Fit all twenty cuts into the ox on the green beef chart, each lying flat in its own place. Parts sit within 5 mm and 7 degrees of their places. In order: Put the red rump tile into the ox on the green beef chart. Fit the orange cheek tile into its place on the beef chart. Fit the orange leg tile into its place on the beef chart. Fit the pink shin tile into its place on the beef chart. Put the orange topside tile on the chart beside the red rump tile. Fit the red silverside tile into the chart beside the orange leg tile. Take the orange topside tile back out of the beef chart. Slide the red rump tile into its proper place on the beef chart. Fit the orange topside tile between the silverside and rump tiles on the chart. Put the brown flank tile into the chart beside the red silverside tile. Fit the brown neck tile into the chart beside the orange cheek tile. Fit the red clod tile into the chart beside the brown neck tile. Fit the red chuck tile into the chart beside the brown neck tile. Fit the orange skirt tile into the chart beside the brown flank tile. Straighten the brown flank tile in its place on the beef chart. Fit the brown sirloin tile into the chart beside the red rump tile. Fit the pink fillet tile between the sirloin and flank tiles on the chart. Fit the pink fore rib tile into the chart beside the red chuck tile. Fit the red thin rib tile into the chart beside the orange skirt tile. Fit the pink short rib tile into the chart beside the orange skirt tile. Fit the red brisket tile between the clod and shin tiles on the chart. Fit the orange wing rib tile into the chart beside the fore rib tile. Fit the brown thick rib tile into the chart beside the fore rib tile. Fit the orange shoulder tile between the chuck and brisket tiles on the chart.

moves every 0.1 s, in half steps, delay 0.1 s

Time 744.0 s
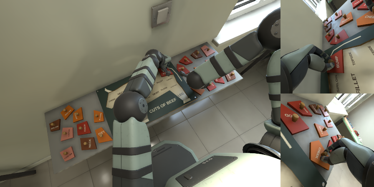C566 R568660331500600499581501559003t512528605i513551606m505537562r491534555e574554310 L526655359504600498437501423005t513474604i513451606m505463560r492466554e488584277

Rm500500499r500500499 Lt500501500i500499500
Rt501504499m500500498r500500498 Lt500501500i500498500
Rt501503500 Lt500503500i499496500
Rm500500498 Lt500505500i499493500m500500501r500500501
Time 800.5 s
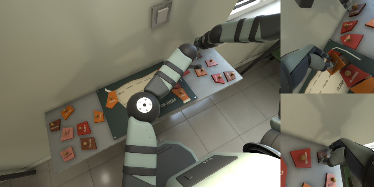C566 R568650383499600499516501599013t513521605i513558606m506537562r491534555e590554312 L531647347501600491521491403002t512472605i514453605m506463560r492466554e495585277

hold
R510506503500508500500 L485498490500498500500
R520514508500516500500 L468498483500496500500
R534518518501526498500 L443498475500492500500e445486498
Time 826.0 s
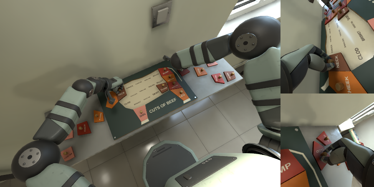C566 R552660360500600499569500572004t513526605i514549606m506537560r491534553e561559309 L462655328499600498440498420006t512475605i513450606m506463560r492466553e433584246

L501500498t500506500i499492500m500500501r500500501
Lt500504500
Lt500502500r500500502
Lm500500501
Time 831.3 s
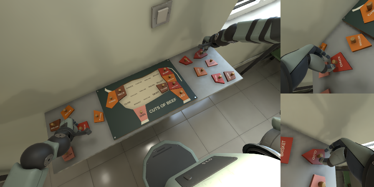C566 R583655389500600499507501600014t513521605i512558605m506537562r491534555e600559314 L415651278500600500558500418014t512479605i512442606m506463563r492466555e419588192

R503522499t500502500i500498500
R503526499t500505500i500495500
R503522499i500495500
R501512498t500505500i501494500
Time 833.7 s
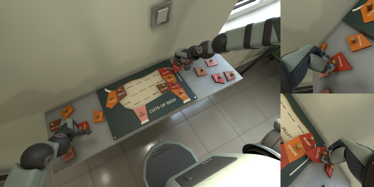C566 R537648357500600499438501578004t513527604i513550605m506537560r491534553e589547306 L415651278500600500558500418014t512479605i512442606m506463563r492466555e419588192

R406498434500460500500
R407500433500462500500
R407500433499462502500
R407498433499460502500
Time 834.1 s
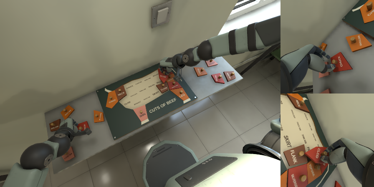C566 R517648343500600499418501558004t513527604i513550605m506537560r491534553e578547306 L415651278500600500558500418014t512479605i512442606m506463563r492466555e419588192

R406498434500460500500
R407498435500462500500
R408498434499462502500
R408498434499462502500
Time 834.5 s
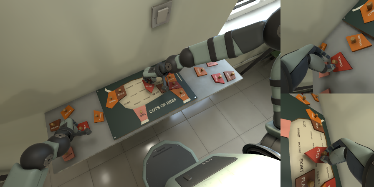C566 R496648329500600499405501532004t513527604i513550605m506537560r491534553e566549304 L415651278500600500558500418014t512479605i512442606m506463563r492466555e419588192

R408500434500462500500
R416502440500462500500
R428504448499462502500
R450514462499468502500
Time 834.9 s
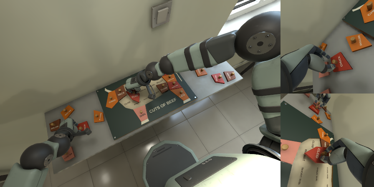C566 R480648317500600499400501508004t513527604i513550605m506537560r491534553e556552301 L415651278500600500558500418014t512479605i512442606m506463563r492466555e419588193

R468522474501474503500
R484524487502484501500
R496522495500492500500
R502514496
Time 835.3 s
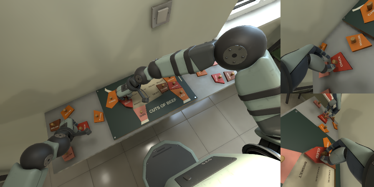C566 R471653311500600499401500488004t513527604i513550605m506537560r491534553e548559302 L415651278500600500558500418014t512479605i512442606m506463563r492466555e419588193

hold
hold
R503498499
L503500499
R504500505494508499500 L502510501
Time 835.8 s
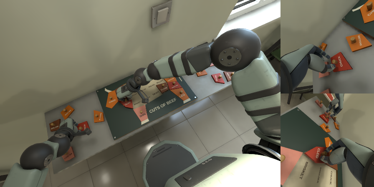C566 R471654311500600498401500488004t513527604i513550605m506537560r491534553e548560302 L415651278500600500558500418014t512479605i512442606m506463563r492466555e419588193

R506502506490514497500 L501522503499500502500t500498500i500504500
R504504505 L501526503t500494500i501507500
L501522498i501507500
R503504499 L502512496t500495500i501508500
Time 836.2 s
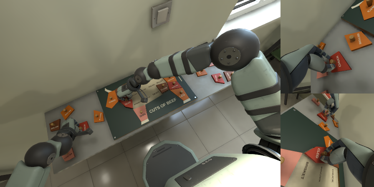C566 R471655312501600494400501494004t513527604i513550605m506537560r491534553e549561303 L415655279500600499558500418011t512477605i512445606m506463563r492466555e419588194

R504506497500500500500 Lt500495500i501507500
R504508497 Lt500495500i501507500
R501508498 Lt500498499i500505498
R499508497500498500500t500501500i500499500 Lt500498499m499500499r500500499
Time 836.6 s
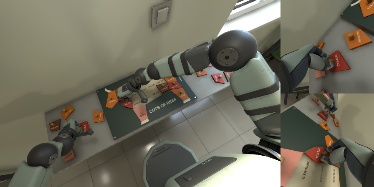C566 R471656312501600494400501494004t513527604i513550605m506537560r491534553e548562303 L415657278500600500558500418003t512473605i513451607m506463563r492466555e419589193

R497506496t500499500i500501500 Lm499500498
Lt501497499r500500498
Rt500499500i500501500 Lm500501498
Rt500499500i500502500
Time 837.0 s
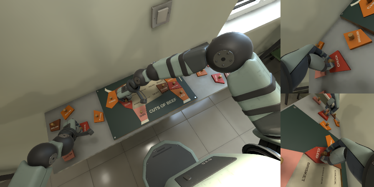C566 R470658311502600494400501493005t512526605i513551605m506537560r491534553e547563303 L415657278500600500558500418004t512474605i513452606m505463561r492466554e419589193

Rt500497500i499504500
Rt500495500i499506500m500500501r500500501
hold
Ri500504500r500500502 L504498502
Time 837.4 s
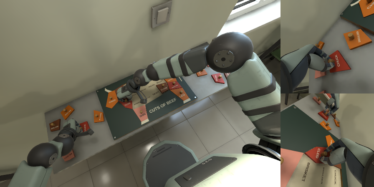C566 R470658311501600494400501493009t512524605i513554605m506537560r491534553e547563303 L415657278500600500558500418003t513474605i513452606m505464560r492466553e419589193

Rm499500501
hold
hold
Rm500499501
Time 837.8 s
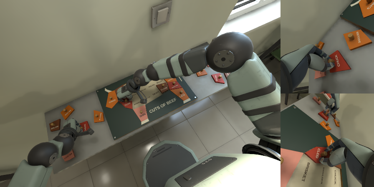C566 R470658311501600494400501493013t512521605i513558605m505537562r491534555e547563303 L415657279500600500558500418003t513474605i513452606m505464560r492466553e419589194

hold
R503490499 L504484500
R503474499 L504462500500502500500
R503464499 L511448506500510500500
R504466497 L519448512500518500500
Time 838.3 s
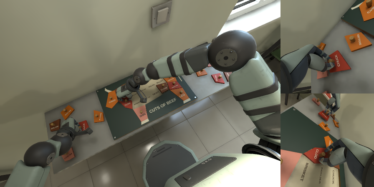C566 R470653312501600494400501493013t512521605i513558605m505536562r491534555e548561302 L416651279500600499555500417004t513474605i513452606m505464560r492466553e419587193

R507474499500502500500 L531458528500528500500
R510484503500506500500 L545472544500536500500e497492535
R522492509500514500500 L560484557500540500500e497492548
R539496516500524500500e528486508 L571492567500542500500e500484564
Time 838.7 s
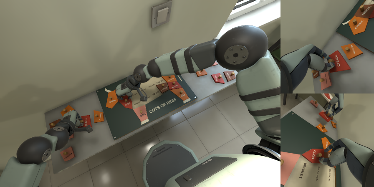C566 R471650312501600494400501496013t512521605i513558605m505536562r491534555e550558302 L422645286500600499538499407004t513474605i513452606m505464560r492466553e419585197

R560498523500532500500 L577496572499544502500e504478574
R581498531502538501500 L579496573499544502500e506484578
R594498536502542501500 L580498572500542500500
R601498540502542501500 L577498572501542498500
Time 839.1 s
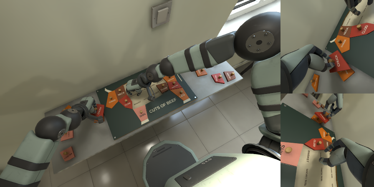C566 R487650319500600494403501524013t512521605i513558605m505536562r491534555e561551303 L440645303499600499503499400004t513474605i513452606m505464560r492466553e420581215

R603500541501542498500 L575500571500542500500
R605500542501544498500 L577498572500544500500
R605500542501544498500 L577498572500544500500
R606498543503542499500 L577498572500542500500
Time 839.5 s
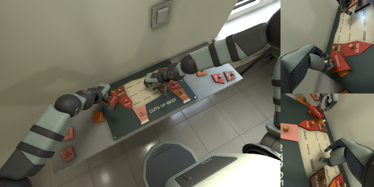C566 R506650327499600495413501550013t512521605i513558605m505536562r491534555e571547304 L454645316499600498475498403004t513474605i513452606m505464560r492466553e424579228

R605498542503542499500 L576498570502542501500e546504585
R605498542500542500500 L572498565502542501500e550506581
R605500542501542498500 L559498556500540500500e552506573
R605500542501542498500 L546502542500536500500
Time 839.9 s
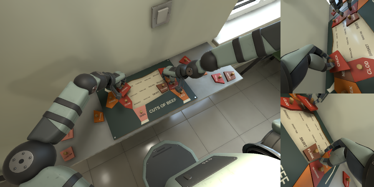C566 R530650337498600497435501576013t512521605i513558605m505536562r491534555e586543303 L471645332498600499444498417004t513474605i513452606m505464560r492466553e436579249

R603498541501542498500 L531510528502528501500
R601498540501542498500 L518518514502518501500
R601498540503544499500 L507524504500510500500
R601498540501544498500 L502526501
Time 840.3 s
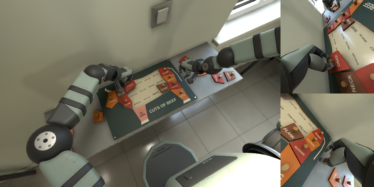C566 R552650346498600498462501592013t512521605i513558605m505536562r491534555e596542302 L475649337498600499432498427004t513474605i513452606m505464560r492466553e441581256

R599498539501542498500e535504498 L501520498
R597498540502542496500e530506500 L499510497
R584498533502540496500e517506502
R567498524501536498500e504504505
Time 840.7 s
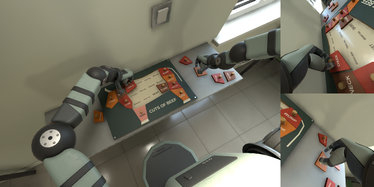C566 R572650355500600499491501600013t512521605i513558605m505536562r491534555e603543301 L475652337498600499432498427004t513474605i513452606m505464560r492466553e442582256

R545498517501528498500
R527502510501520498500
R512506504501510498500
R503512499500504500500
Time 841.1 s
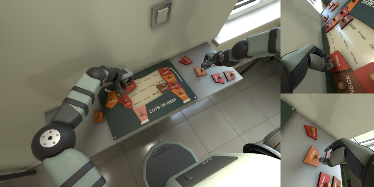C566 R578651358500600499507501600013t512521605i513558605m505536562r491534555e602544302 L475652337498600499432498427004t513474605i513452606m505464560r492466553e442582256

R501518498
R499518497
R499514497 L499498497500502500500
hold
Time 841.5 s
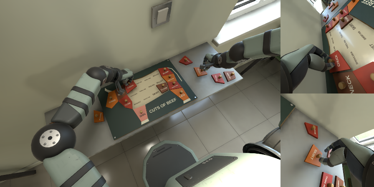C566 R579654358500600499507501600013t512521605i513558605m505536562r491534555e602546304 L475652337498600499432498427004t513474605i513452606m505464560r492466553e442582256

hold
L502498496
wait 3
R497498496 L497498496
hold
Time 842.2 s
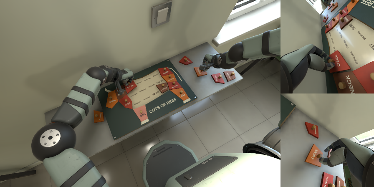C566 R579655358500600499507501600013t512521605i513558605m505536562r491534555e601546304 L475651337498600499431498427004t513474605i513452606m505464560r492466553e442582256

hold
L500500496
hold
R499500497
R500510496 L500502500496500500500
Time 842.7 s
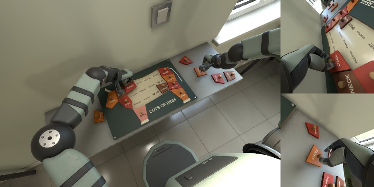C566 R578655357500600499507501600013t512521605i513558605m505536562r491534555e601546304 L475652336498600499431498427004t513474605i513452606m505464560r492466553e441582256

R502518496t501502500i500499500 L499506502491500500500
R504522497t500506500i500495500 L502508501492500498500
R501520498 L501510498
R499512497t500505500i500495500 L499510497500500500500
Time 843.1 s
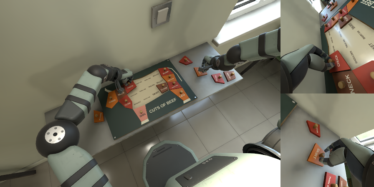C566 R579659357500600499507501600009t513524605i513555605m505536562r491534555e601549307 L475653337499600494431495427004t513474605i513452606m505464560r492466553e444583258

Rt500505500i500495500 L497508496t500497499i501502499
Rt500505500i500495500 L496506495t500499500i500501500
Rt500505500i501495500 L495506497t500501500i500499500
Rt500502499i500497499
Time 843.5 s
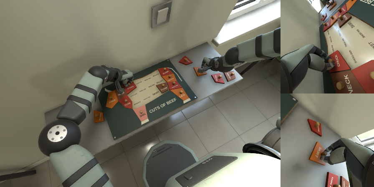C566 R578660357500600499507501600002t512529605i513551606m505536562r491534555e600549307 L475655337499600494431495428004t513474605i513451606m505464560r492466553e444584258

Rm500500499r500500499 Lt500501500i500499500
Rm500500498r500500498 L501498498t500501500
Lt500503500i499497500
Lt500506500i499492500m500500501r500500501
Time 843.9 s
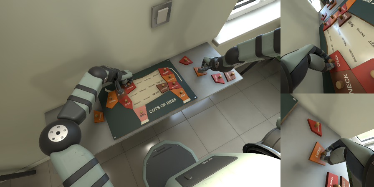C566 R578660357500600499507501600003t512528605i513550605m505536562r491534555e600549307 L474655337499600494431495428006t513475605i513450606m505464560r492466553e444584259

Lt500505500m500500502
Lt500502500r500500502
hold
R501496498
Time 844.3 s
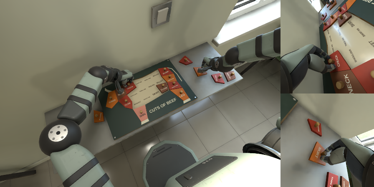C566 R578660357500600499507501600003t512528604i513550605m505536561r491534553e600549307 L474655337499600494431495428014t512480605i513443606m505464562r492466554e444584259

R499480497500498500500 L499484497t500499500
R498458495500494500500 L499468497
R489448490502484501500 L498462495
R479450484502472501500 L494466490500498500500
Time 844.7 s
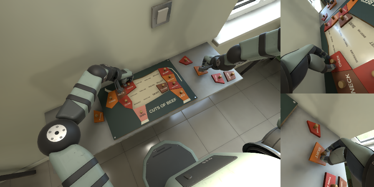C566 R578654357500600499504501600003t512528604i513550605m505536561r491534553e603545303 L474652337499600494431495427013t513479605i513443606m505464562r492466555e444581258

R461464479500458500500 L479476484500496500500
R444476473498446499500 L464486479500494500500
R426488465500442500500 L445496467501494498500e466504466
R414494461500440500500 L428498457503492499500e456510454
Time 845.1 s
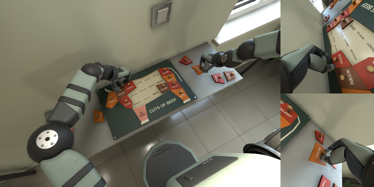C566 R569648353500600499472501596003t512528604i513550605m505536561r491534553e607542299 L469647334499600494434495425013t513479605i513443606m505464562r492466555e439579253

R410498457500440500500 L413498447503492499500
R410498457500440500500 L407498444500492500500
R411498455499440502500 L405498441500492500500
R411500458499440502500 L406498442502492501500
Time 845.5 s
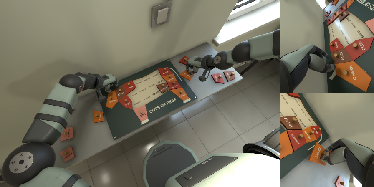C566 R550647344500600499434501575003t512528604i513550605m505536561r491534553e603543301 L451647324499600495438496422013t513479605i513443606m505464562r492466555e430579240

R411500458499440502500 L406500443503492499500
R411498458500442500500t501503499m500500499e459516521 L405498445501492498500
R411498458500442500500 L403500444500492500500
R413498459499440502500 L406498443502492501500
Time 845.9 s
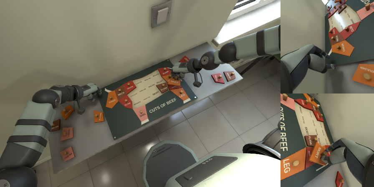C566 R531647335500600499409501541003t513528604i513550605m505536560r491534553e595546305 L430647313500600497443498418013t513479605i513443606m505464562r492466555e424579228

R418500459499440502500 L406498443502490501500
R423500462500442500500 L406498443500490500500
R437500469500446500500 L407498444500492500500e495510488
R454504476499452502500 L407496444502492501500
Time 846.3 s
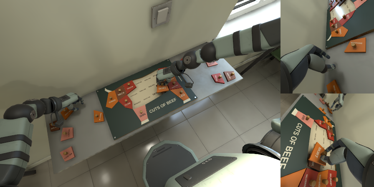C566 R514648327500600498400500499002t513528604i513551605m505536560r491534553e582549308 L410647301501600498448498414013t513479605i513443606m505464562r492466555e422580221

R473514486499466502500 L408498443502492501500
R487522491499478502500 L410496443502492501500
R496524495500488500500 L418498450499492502500
R501524498 L427500455499492502500
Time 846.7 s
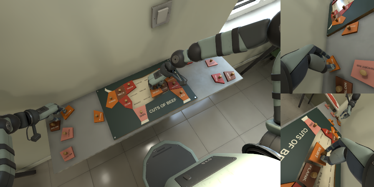C566 R508651324500600498403499476002t513528604i513551605m505536560r491534553e577554311 L390647290501600499454500411013t513479605i513443606m505464562r492466555e422581222

R504516500 L445506467502492501500
R504506500 L465514477502494501500
R503500499 L482518486
L495516493
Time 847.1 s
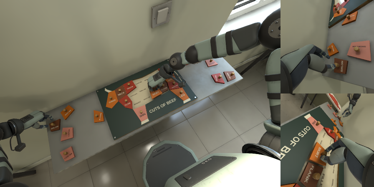C566 R508654325500600498403500475002t513528604i513551605m505536560r491534553e576555311 L379650284501600500458500409013t513479605i513443606m505464562r492466555e422585224

L502510496500498500500
hold
hold
L504498497
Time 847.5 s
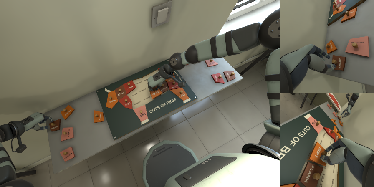C566 R508654325500600498403500475002t513528604i513551605m505536560r491534553e576555311 L378652283501600500459500409013t513479605i513443606m505464562r492466555e422586224

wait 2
L505498498
R504498500 L507496499
L507496499
hold
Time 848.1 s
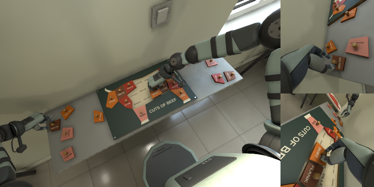C566 R508654325500600498403500475002t513528604i513551605m505536560r491534553e577555311 L378652283501600500459500409013t513479605i513443606m505464562r492466555e422586224

hold
R504502500492496503500 L504510500
R505504503486492504500 L504520502499500502500t500497500i500503500
R507504504489494503500 L504524502t500494500i500506500
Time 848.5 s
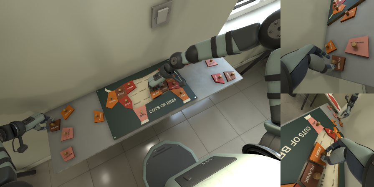C566 R509654325499600493404497473002t513528604i513551605m505536560r491534553e577558313 L378654283500600499459500409013t513479605i513443606m505464562r492466555e422587224

R504502502 L504520502i500506500
R504504497 L504512497t500494500i501507500
R502508496 Lt500494500i501507500
R504510497 Lt500494500i501507500
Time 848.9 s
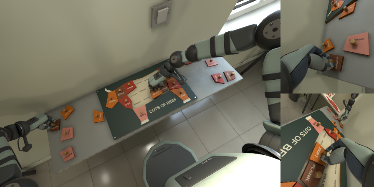C566 R509656325498600491404496472002t513528604i513551605m505536560r491534553e578559314 L378657284500600499459499409003t513473605i513449606m505464562r492466555e421589224

R504510500t500501500 Lt500497499i500504499
R505508498i500499500 Lm500500499r500500499
R505504498t500499500i500501500 Li501504498
Lm500500498r500500498
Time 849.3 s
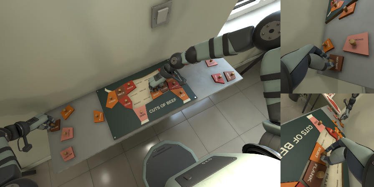C566 R509657325498600491404496472003t513528604i513551606m505536560r491534553e577560314 L378657284500600499459499409003t512473605i513451606m505464561r492466554e421589225

R504500497t500499500i500501500
Rt500499500i500502500
Rt500496500i499504500
Rt500493500i499506500m500500501r500500501
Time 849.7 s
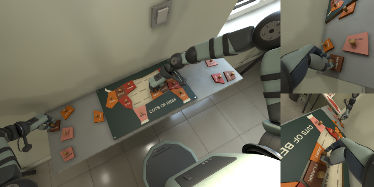C566 R509657325498600491404496472005t513527604i513553605m505536560r491534553e577560314 L378657284500600499459499409003t512473605i514451606m505464560r492466553e421589224

Rt500492500m500500502
Rt500492500i500503500r500500502
Rt500494500
Rm500500501
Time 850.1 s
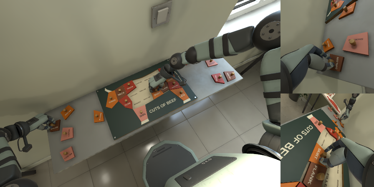C566 R509657325498600491404496472015t513519604i513557605m505536562r491534555e577560314 L378657284500600499459499409003t512473605i514451606m505464560r492466553e421589224

hold
R504490500
R503474499499502502500t500499501
R504464500499506502500t500502501
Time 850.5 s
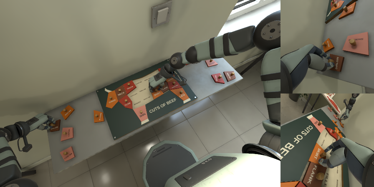C566 R509655325498600491404496472017t513517604i513557605m505536562r491534555e578559314 L378657284500600499459499409003t512473605i514451606m505464560r492466553e421589224

R505464498500512500500t500504500
R512474504503522499500 Lt502496499i500502499
R516484508503536499500
R526492516504550497500
